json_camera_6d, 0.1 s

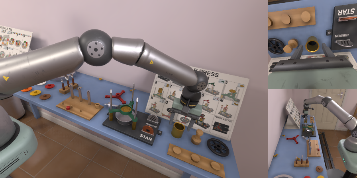R 208 162 602, -9 85 51, -91 -28 31, 69. Base. Camera 490, 9 -85 -51
{"arm": {"position": [0.208, 0.162, 0.602], "rotation": [-0.406, 0.437, -0.802, -0.909, -0.282, 0.307], "gripper": 0.069}, "base": [0.000, 0.000, 0.000]}

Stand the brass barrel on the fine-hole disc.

{"arm": {"position": [0.206, 0.175, 0.611], "rotation": [-0.404, 0.439, -0.802, -0.910, -0.279, 0.306], "gripper": 0.069}, "base": [0.000, 0.000, 0.000]}
